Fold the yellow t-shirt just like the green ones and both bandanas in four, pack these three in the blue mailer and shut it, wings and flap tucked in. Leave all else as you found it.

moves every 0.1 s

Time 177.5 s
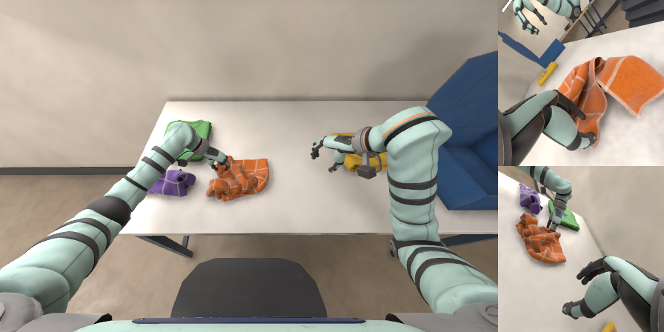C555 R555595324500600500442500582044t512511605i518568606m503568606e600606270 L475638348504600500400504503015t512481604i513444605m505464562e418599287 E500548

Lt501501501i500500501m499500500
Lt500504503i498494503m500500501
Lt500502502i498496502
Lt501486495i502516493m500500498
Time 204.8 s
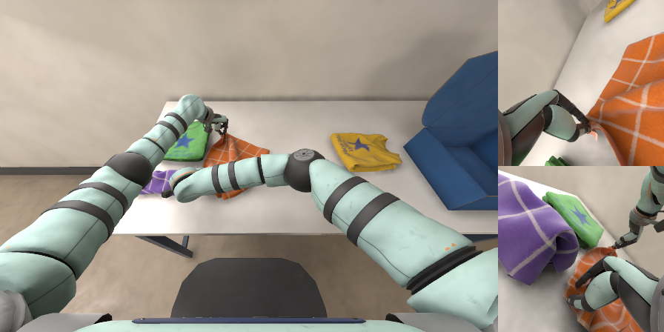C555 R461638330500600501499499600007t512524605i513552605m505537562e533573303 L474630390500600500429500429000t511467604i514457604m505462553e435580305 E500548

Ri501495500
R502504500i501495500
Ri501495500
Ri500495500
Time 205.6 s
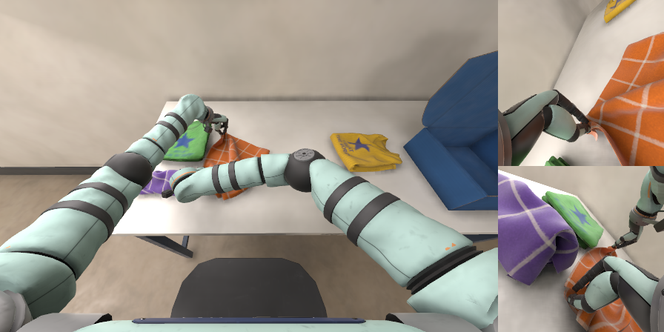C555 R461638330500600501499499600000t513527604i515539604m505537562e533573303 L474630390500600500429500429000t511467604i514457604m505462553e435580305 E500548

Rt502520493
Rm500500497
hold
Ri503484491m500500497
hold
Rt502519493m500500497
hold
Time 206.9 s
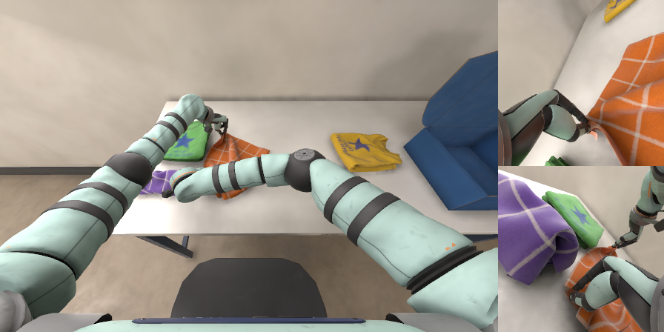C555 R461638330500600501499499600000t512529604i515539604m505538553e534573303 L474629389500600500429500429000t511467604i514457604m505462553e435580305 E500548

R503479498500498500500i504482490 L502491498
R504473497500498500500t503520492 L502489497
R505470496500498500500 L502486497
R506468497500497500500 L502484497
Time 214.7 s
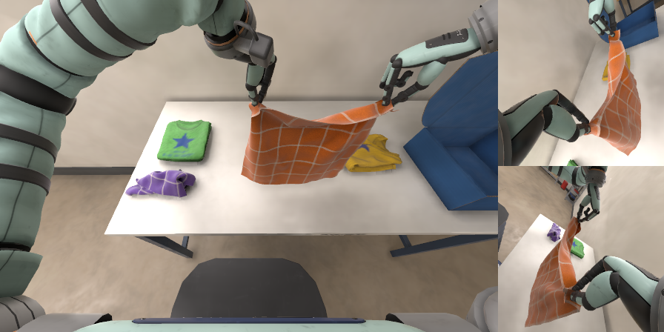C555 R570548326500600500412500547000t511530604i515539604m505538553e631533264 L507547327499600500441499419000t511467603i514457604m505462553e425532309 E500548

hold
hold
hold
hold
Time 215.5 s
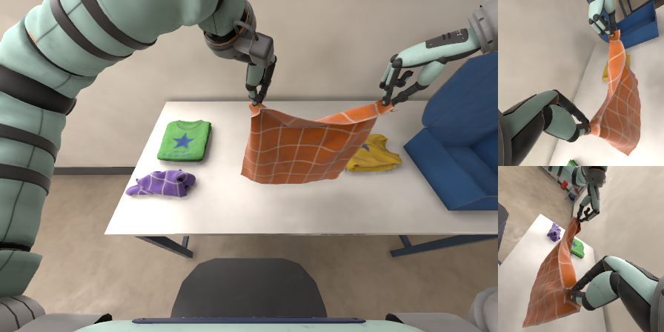C555 R570548326500600500412500547000t511530604i515539604m505538553e631533264 L507547327499600500441499419000t511467603i514457604m505462553e425532309 E500548

hold
hold
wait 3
R500504497 L496503497
R501510496 L494509495
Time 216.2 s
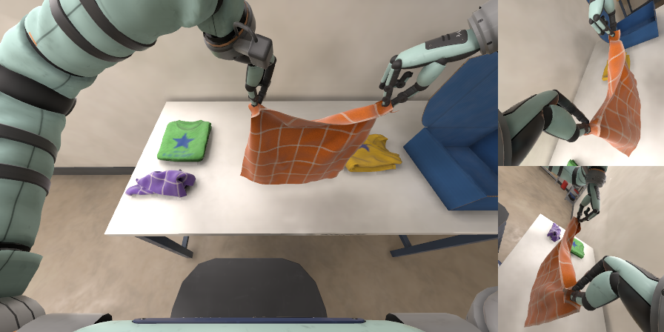C555 R570548326500600500412500547000t511530604i515539604m505538553e632533263 L507548327499600500441499419000t511467603i514457604m505462553e424532309 E500548

R501514496 L493515496
R500517498 L493518498
R499521504 L495521504
R498523511 L497522512e499527502
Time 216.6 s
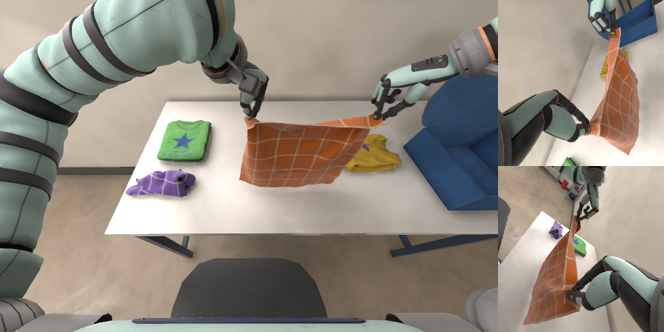C555 R570557326500600500412500547000t511530604i515539604m505538553e633535262 L505557327499600500441499419000t511467603i514457604m505462553e421539309 E500548

R498522517 L498523517
R498522520 L499523520
R498521519500500500500 L499522519
R499520517 L498520517
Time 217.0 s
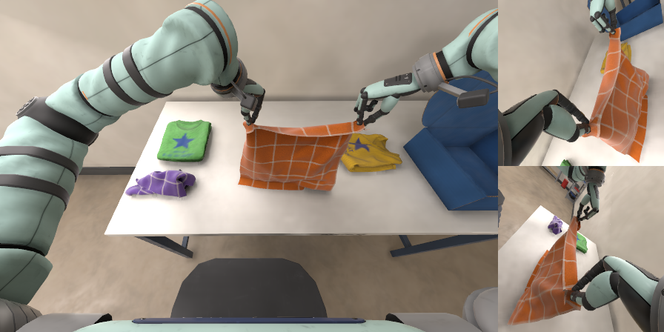C555 R570568335499600500412500547000t511530604i515539604m505538553e631542268 L504567335499600499441499419000t511467603i514457604m505462553e422550309 E500548

R499520517 L498520517
R499520518 L499520518
R499520519 L499519519
R499519520 L499519520
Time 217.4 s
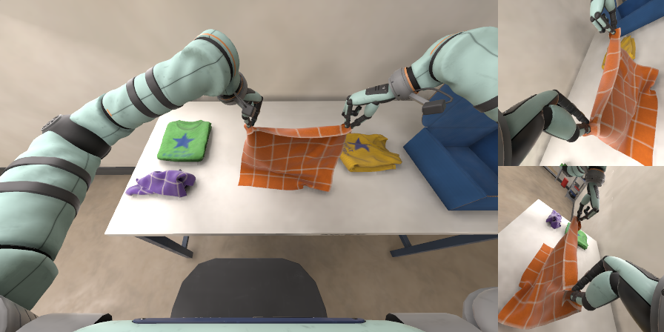C555 R570577344499600499412500547000t511530604i515539604m505538553e628549274 L504577344499600499441499419000t511467603i514457604m505462553e423558309 E500548

R498518520 L499519520
R498518519 L499519520
R499518519 L499518519
R499518520 L499518520e508517498
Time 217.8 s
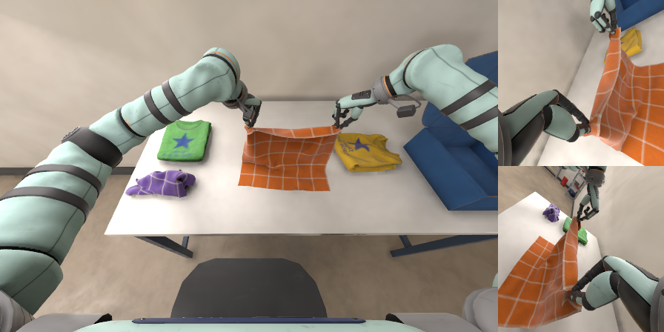C555 R570586353499600499412500547000t511530604i515539604m505538553e624556280 L504586353499600499441499419000t511467603i514457604m505462553e425564308 E500548

R499518521 L499518520
R499517521 L499518520
R499516521 L499517521
R499516520 L499517521
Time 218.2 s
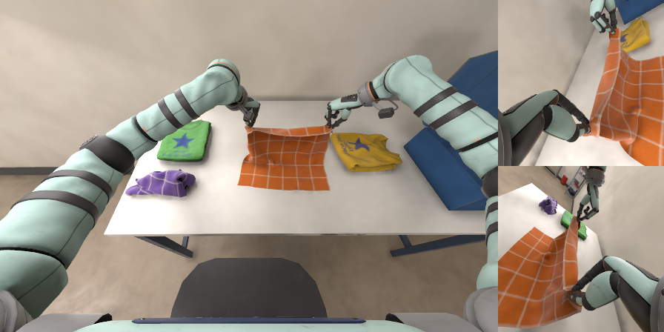C555 R570595362499600499412500547000t511530604i515539604m505538553e618561287 L504594363499600499441499419000t511467603i514457604m505462553e429569308 E500548

R499515519 L499515519
R499512517 L499513517
R499508514 L499510513
R499506510 L499506509
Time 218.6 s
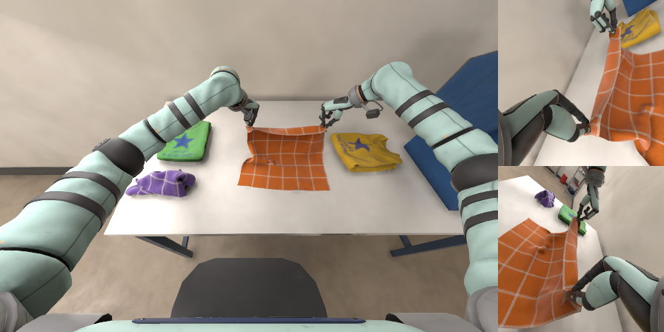C555 R570601370499600499412500547000t511530604i515539604m505538553e611565292 L504601370499600499441499419000t511467603i514457604m505462553e433571308 E500548

R499502504 L499502504
R499499500
hold
hold
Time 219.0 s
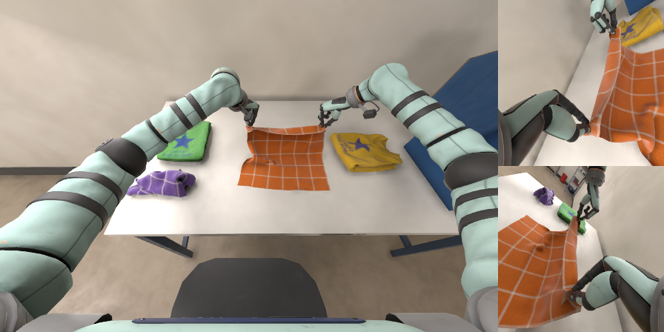C555 R570603372500600500412500547000t511530604i515539604m505538553e610565293 L504602372499600500441499419000t511467603i514457604m505462553e434572308 E500548

L499499499
hold
hold
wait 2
R499498499 L498497500
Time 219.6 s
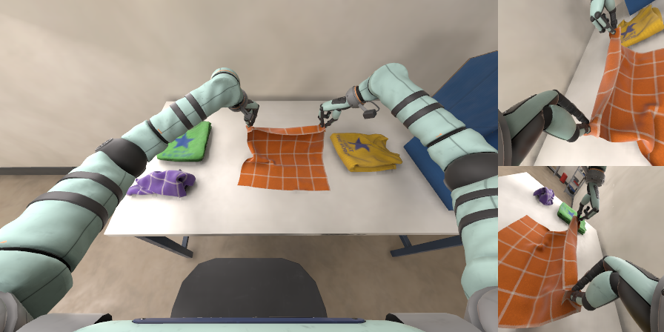C555 R570603372500600500412500547000t511530604i515539604m505538553e610565293 L504602372499600500441499419000t511467603i514457604m505462553e434572308 E500548

R498498500 L498496502
R497497500 L498496505
R498497500 L498495507
R498497501 L498494507
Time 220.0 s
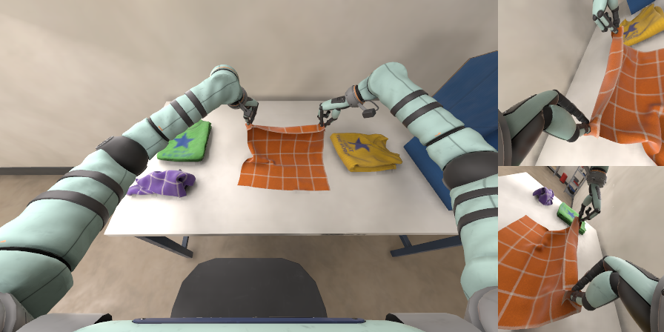C555 R569602373500600500412500547000t511530604i515539604m505538553e609565294 L504601375499600500441499419000t511467603i514457604m505462553e436570308 E500548

R498497501 L498494507
R497498500 L498495507
R497498500 L498495507
R498497500 L498495505
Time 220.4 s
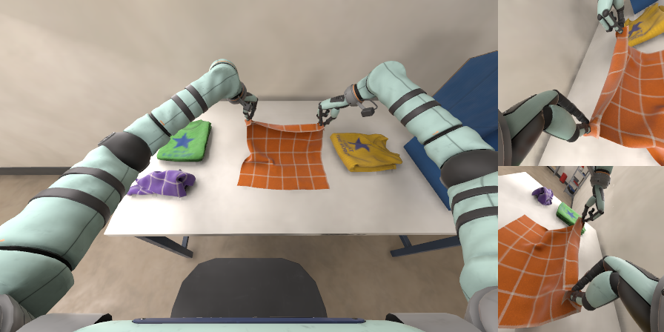C555 R569602374500600500412500547000t511530604i515539604m505538553e609565294 L503600379499600500441499419000t511467603i514457604m505462553e438568309 E500548

L498496503
R498498499
hold
R499498499
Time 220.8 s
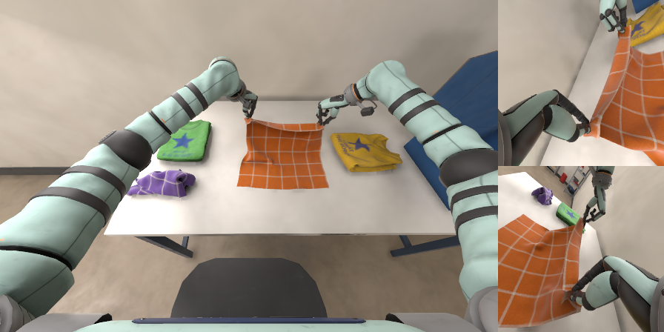C555 R569602374500600500412500547000t511530604i515539604m505538553e608565295 L503599380499600500441499419000t511467603i514457604m505462553e438568309 E500548

hold
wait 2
R499501499 L499503499
R499505500 L498509499
R498508501 L498514499
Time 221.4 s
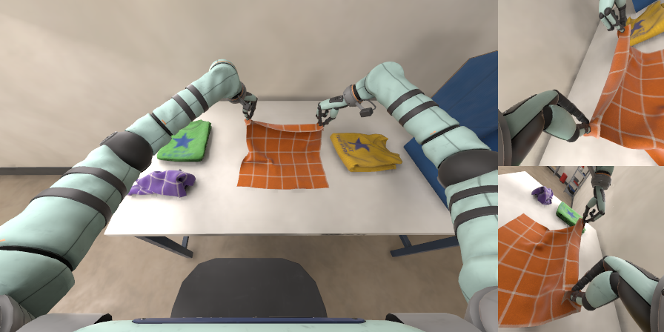C555 R568603374500600500412500547000t511530604i515539604m505538553e608565295 L503601380499600500441499419000t511467603i514457604m505462553e438569309 E500548

R498510500 L498516498
R499511496 L499515494
R499511491 L499514490
R498510484 L498512484
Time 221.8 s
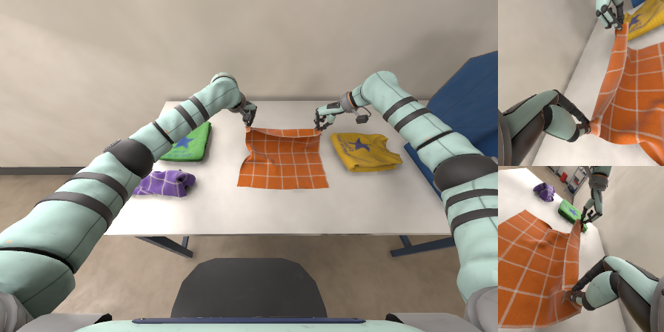C555 R568609373500600500412500547000t511530604i515539604m505538553e608568293 L503609378499600500441499419000t511467603i514457604m505462553e437573307 E500548

R498509479 L498511478
R499509476 L498510474
R499510474 L498509472
R498510474 L498509473500500499500
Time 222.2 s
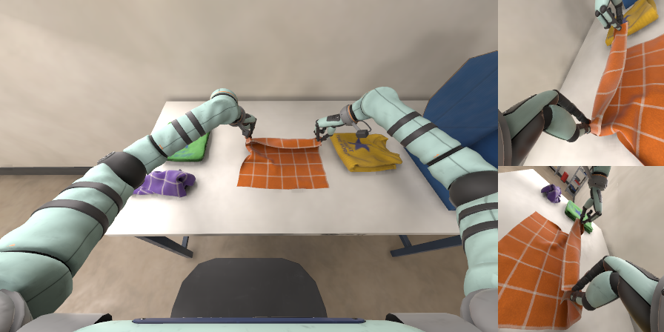C555 R568614363500600500412500547000t511530604i515539604m505538553e615572286 L502614368499600500441500419000t511467603i514457604m505462553e431580304 E500548

R498510476 L499511474
R499511478 L499512476
R499512479 L499512478
R499512479 L499513479
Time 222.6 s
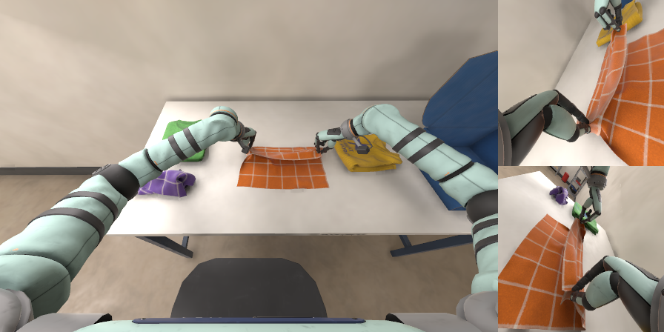C555 R568620354500600500412500547000t511530604i515539604m505538553e620574279 L502620358500600501441500419000t511467603i514457604m505462553e426585300 E500548

R499512480 L499513479
R499513480 L498513479
R499513480 L498513480
R499512482 L499512481
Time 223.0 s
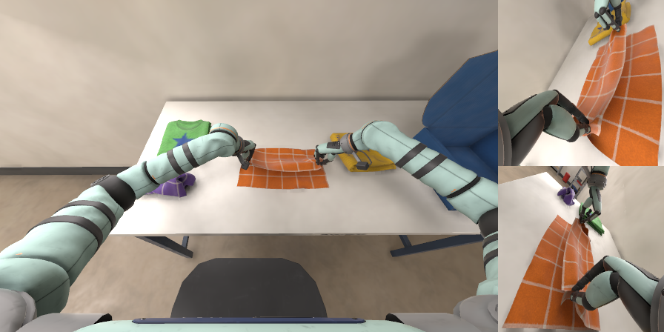C555 R568626345500600500412500547000t511530604i515539604m505538553e624576272 L502626349500600501441500419000t511467603i514457604m505462553e423591295 E500548

R499510484 L500510483
R499508487 L499508487
R499506490 L499506490
R499503494 L499503494
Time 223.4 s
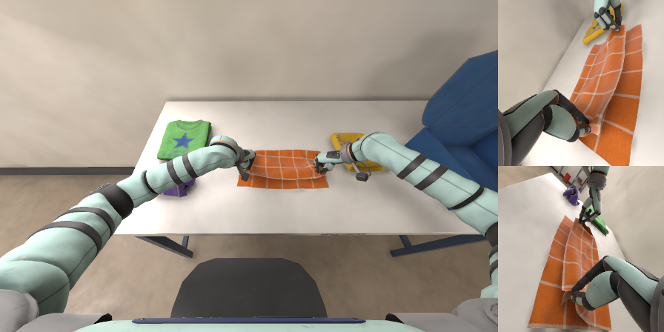C555 R568630340500600500412500547000t511530604i515539604m505538553e625578268 L502631343500600500441500419000t511467603i514457604m505462553e421594292 E500548

hold
hold
hold
hold
R499499497 L499500497
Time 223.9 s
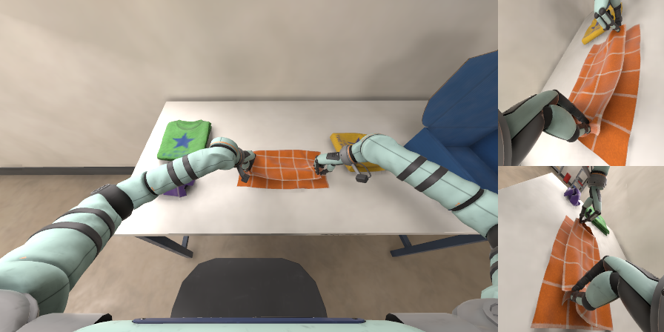C555 R568631339500600500412500547000t511530604i515539604m505538553e625578268 L502631343500600500441500419000t511467603i514457604m505462553e421594292 E500548

R499501496 L499502495
R500503494 L499503492
R499504492 L499504489
R499504491 L499505489
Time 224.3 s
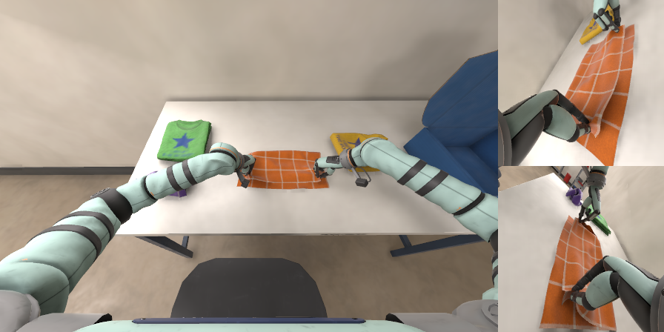C555 R568633336500600500412500547000t511530604i515539604m505538553e626578266 L502633339500600500441500419000t511467603i514457604m505462553e421596291 E500548

R500504491 L500505489
R499503493 L499505491
R499502495 L499503494
hold
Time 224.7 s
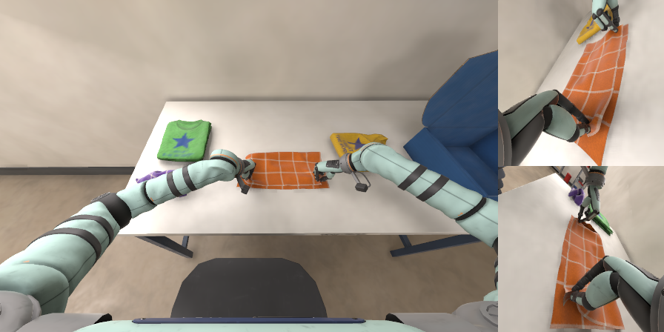C555 R568635334500600500412500547000t511530604i515539604m505538553e627579264 L502635336500600500441500419000t511467603i514457604m505462553e420598289 E500548

hold
hold
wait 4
R500499496 L499499495
R500500492 L499499492
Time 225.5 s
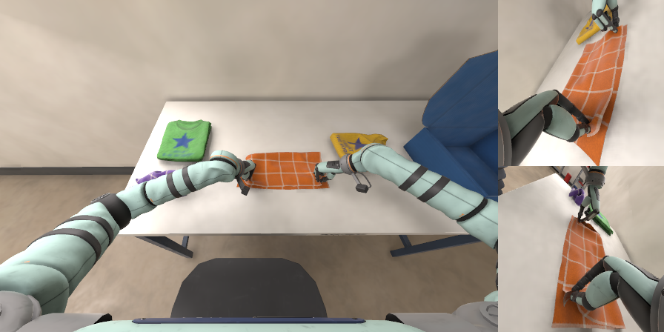C555 R568635333500600500412500547000t511530604i515539604m505538553e627579263 L502635335500600500441500419000t511467603i514457604m505462553e420598288 E500548

hold
R499499497 L499499498
hold
hold
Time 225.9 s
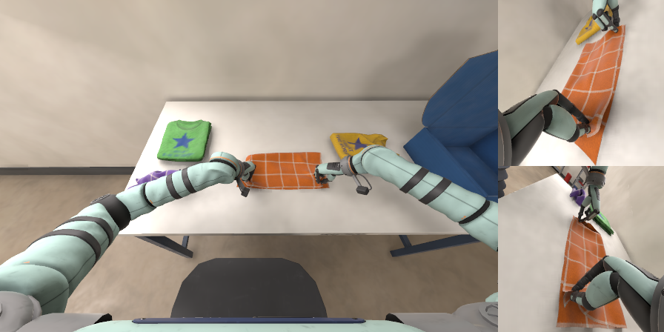C555 R568635332500600500412500547000t511530604i515539604m505538553e627579263 L502636334500600500441500419000t511467603i514457604m505462553e420599288 E500548

Lt507468482
R500498498t503514495i502489495m500500501 L499498498t505476488i504522487m500500501
Rt502499500i499507501m500499505 L498498497t503497498i501501498m500501504
R501498498t502486501i498523502m500499507 L498498497t502516501i498482501m500500506
R501497498t502483501i498525501m500501506 L498498498t502521501i498478501m500501507
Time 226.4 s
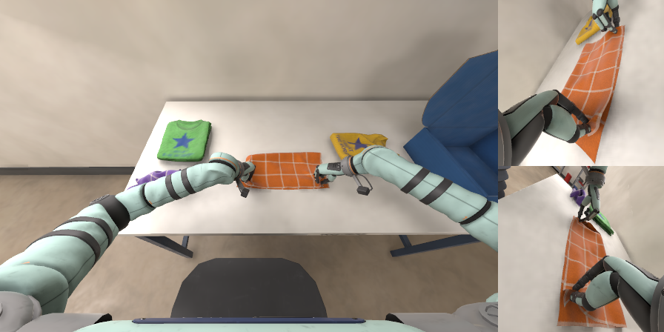C555 R568635332500600500412500547002t512527604i514546605m505537557e628578262 L502635334500600500441500419000t512469603i515453604m505463556e419599287 E500548

R501497498i499521500m500500502 L497498498t501521501i498479501m500502504
R502498498i499509499m500500502 L497498497t500510500i499491500m500501503
R502498498i500503500m500499503 L498497497t500503500i500498500m500500502
R501497498t500499500 L498497498
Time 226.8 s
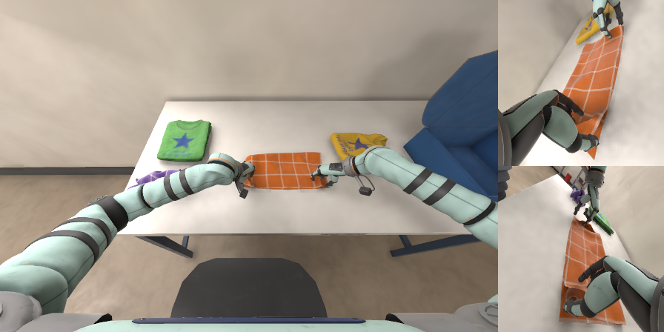C555 R569635331500600500412500547025t512513605i512566605m505537561e628578261 L501635333500600500441500419026t513487604i513434605m505464561e418599287 E500548

R501497498m500500501 L497498498
R502498498i500499500 L497498497
R501498498
R500497498 L499498498
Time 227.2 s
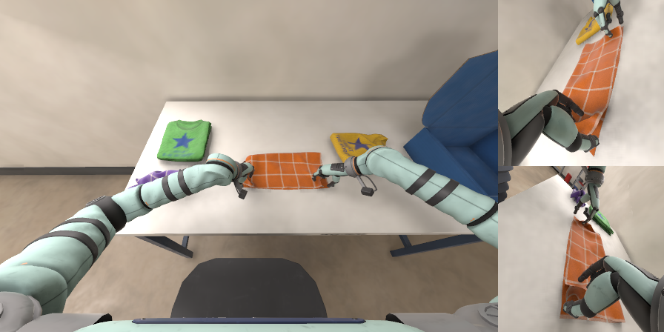C555 R570635331500600500412500547026t512513605i513565605m505537562e629577261 L500635332500600500441500419026t513487604i513434605m505464562e418599287 E500548

R500498499 L498498498
R500498499
L499499499
hold
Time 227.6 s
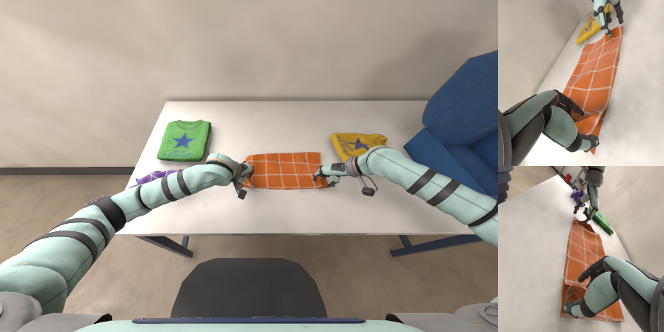C555 R571634331500600500412500547025t512513605i513565605m505537562e629577261 L500635332500600500441500419026t513487604i513434605m505464562e417599287 E500548

hold
R500492499 L499491499
R501484499 L497482500
R504477499 L492475501500503500500
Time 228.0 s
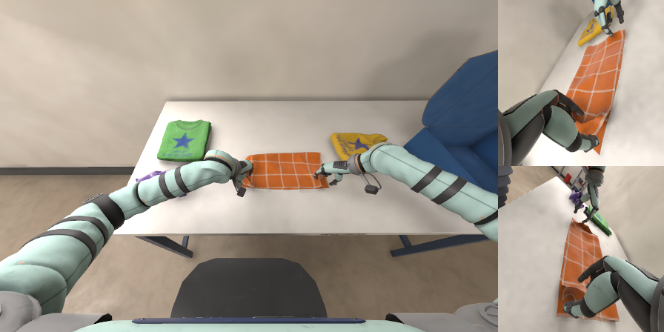C555 R571630331500600500412500547025t512513605i513565605m505537562e630575260 L499630332500600500441500420026t513487604i513434605m505464562e417597288 E500548

R507473499 L486473502500506500500
R512474500 L477474505500507500500
R515477500 L471477508500508500500
R514484500 L472484508500507500500
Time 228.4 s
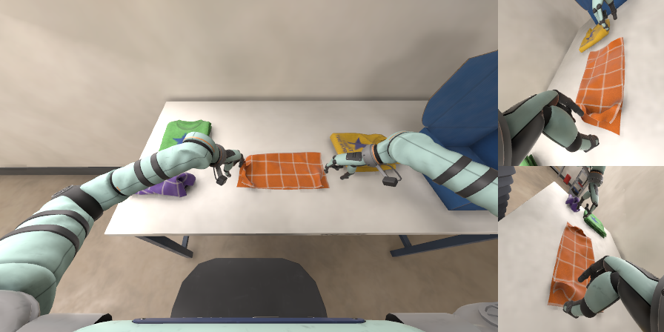C555 R577620331500600500412500547025t512513605i513565605m505537562e633567259 L489620335500600501432500427026t513487604i513434605m505464562e408589289 E500548

R511490500 L478491506500505500500
R506495500 L488495502
L496497500
R500498499
R500498499
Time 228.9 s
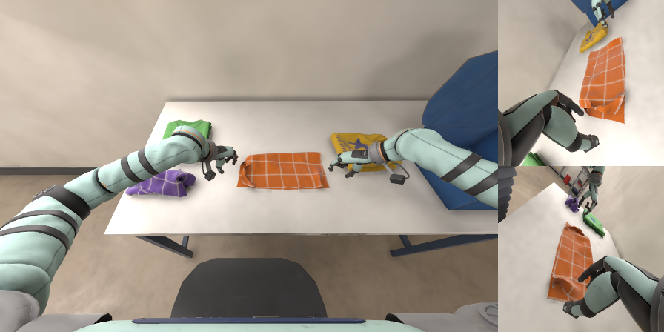C555 R580619331500600500412500547025t512513605i513565605m505537562e633565258 L485618337500600501430500429026t513487604i513434605m505464562e403586288 E500548

hold
R498499499 L499499499500501500500
R497499498 B501498500
R496498498 B501496500
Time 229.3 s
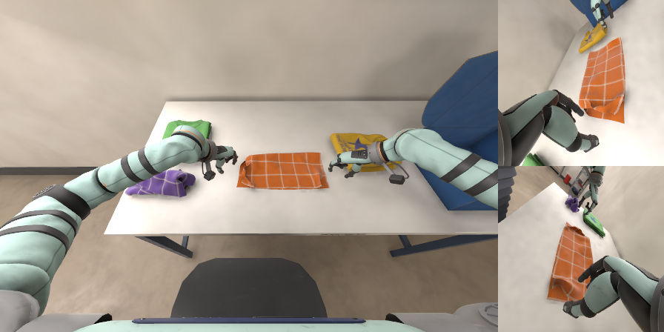C555 R579619331500600500412500547025t512513605i513565605m505537562e634565258 L485618337500600501429500430026t513487604i513434605m505464562e403586288 E500548

R496499498 B501495500
R495499497 B502494500
R492498496 B502493500
R491498497 B502492500
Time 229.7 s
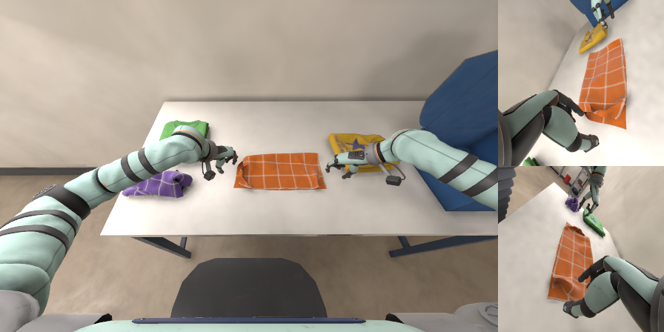C555 R577619330500600500412500547025t512513605i513565605m505537562e633565258 L485618337499600500429500429026t513487604i513434605m505464562e403586288 E500548

R490498496 B503491500
R489499495 B504489500
R489499496 B504488500
R489499496 B504488500
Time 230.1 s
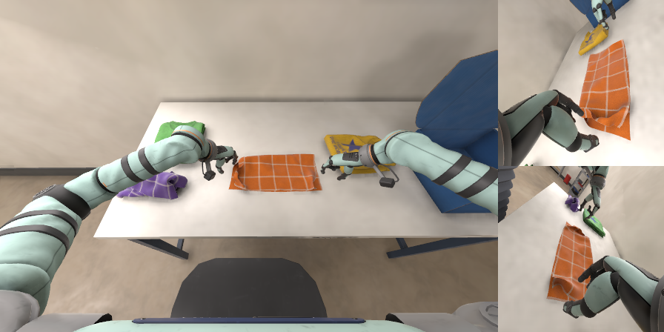C555 R572619329500600500412500547025t512513605i513565605m505537562e632566259 L485618337499600500429500429026t513487604i513434605m505464562e402586288 E500548

R487498495 B504487500
R486498494 B504486500
R485498494 B504486501
R485498494 B504485501
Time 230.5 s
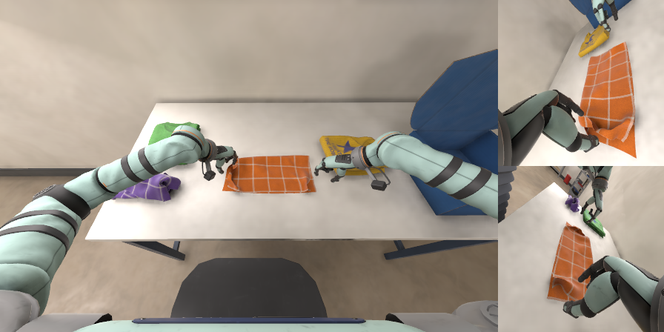C555 R565619327500600500412500547025t512513605i513565605m505537562e631567261 L485618337499600501429500429026t513487604i513434605m505464562e402586288 E500548

R485499494 B505484500
R485499494 B505484500
R485499495 B505485500
R484498494 B505485500
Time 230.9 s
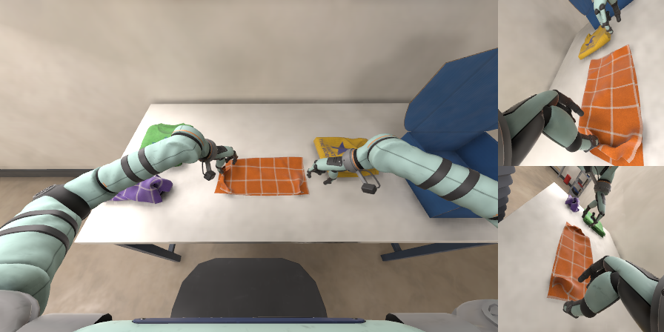C555 R559619325500600500412500547025t512513605i513565605m505537562e630569263 L485618337499600500429500429026t513487604i513434605m505464562e402586287 E500548

R483498494 B505484500
R484498494 B504484500
R486498495 B504485500
R486499494 B505485500
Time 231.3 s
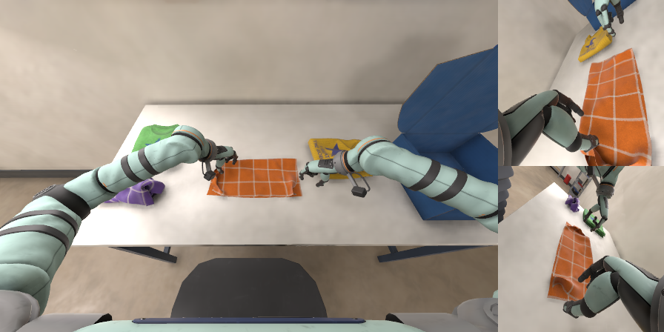C555 R552619323500600500412500547025t512513605i513565605m505537562e628571265 L485618337499600501429500429026t513487604i513434605m505464562e402586288 E500548

R485499494 B505486500
R486498496 B504487500
R487498495 B503487500
R488498495 B503488501
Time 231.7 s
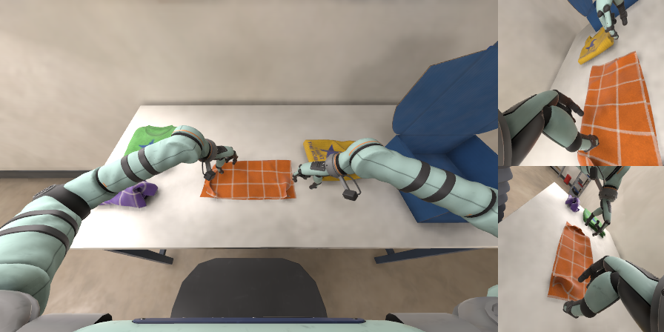C555 R547619320500600500412500547025t512513605i513565605m505537562e627573268 L485618336499600500429500429026t513487604i513434605m505464562e402586287 E500548

R489498495 L500498498 B504489501
R490499496 B503490500
R491499497 B502491500
R492498497 B502493500
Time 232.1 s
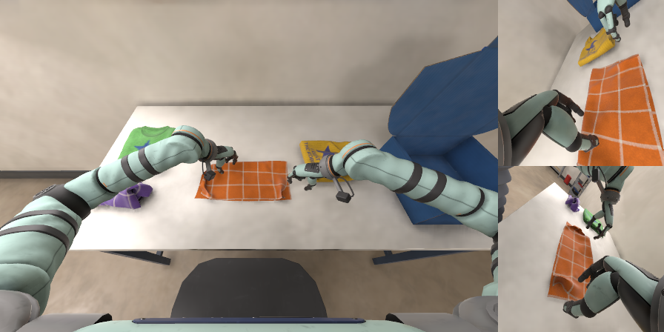C555 R543619319500600500412500547025t512513605i513565605m505537562e625575270 L485618336499600500429500429026t513487604i513434605m505464562e403586288 E500548

R493498496e496507502 B502494500
R494498497 B502495500
R496499498 B502496500
R497499499
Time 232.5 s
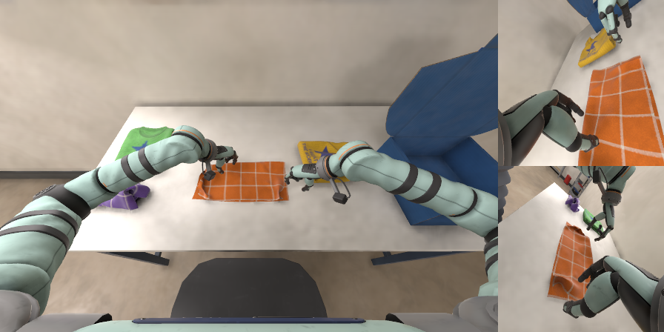C555 R541619319500600500412500547025t512513605i513565605m505537562e624577271 L485618337499600501429500429026t513487604i513434605m505464562e403586288 E500548

hold
hold
R492498506500498500500t500499500i500502500 L500498496500503500500t500501500i500499500
R485499515500496500500t500498500 L503499494500506500500t500502500i500498500
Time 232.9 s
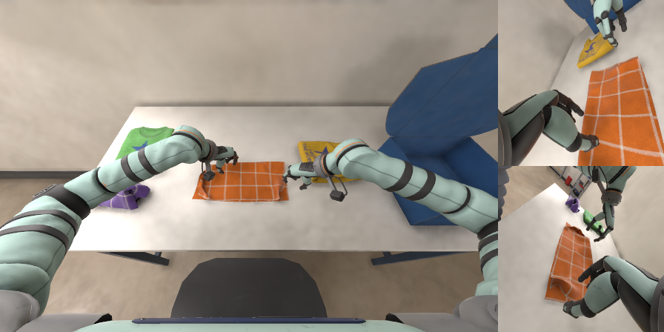C555 R538619321500600500411500545026t512512605i513566605m505537562e623578273 L485618336499600501427500432026t513488604i513434605m505464562e403586288 E500548

R478499522500494500500i500502500 L505500494500510500500
R473499526500493500500 L506500492500512500500
R469499528501491500500 L506501490500514499500
R467500528501490500500 L506502489500515499500
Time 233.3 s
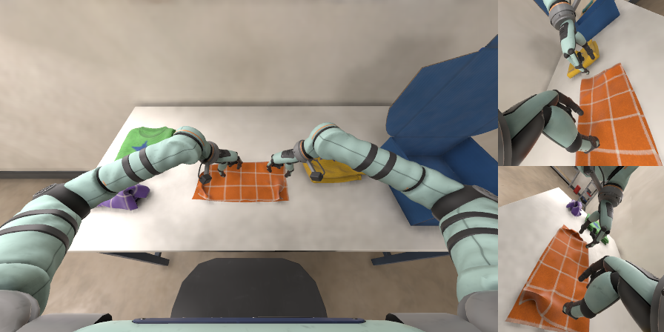C555 R526619333500600499406500534028t512511605i513567605m505537562e611581285 L488619332500600501415500447028t513489604i513433605m505464562e403586288 E500548

R467500526501490500500 L507504489500516500500
R468500523501491500500 L507505489499516500500
R468502521501491500500 L507505490499516500500
R469503518501490500500 L507506491500515499500
